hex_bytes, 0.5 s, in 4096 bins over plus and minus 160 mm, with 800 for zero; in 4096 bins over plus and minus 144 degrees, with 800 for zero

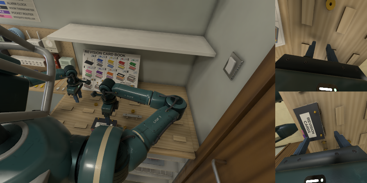R -111 599 477, 0 100 0, 12 0 99, 84. L -352 645 650, 0 100 0, -11 0 -99, 36. Base. Camera 700, 4 65 76, 100 -6 0

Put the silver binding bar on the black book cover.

3B9B9394C8028027FBAC8800800800800800800AC9800800800
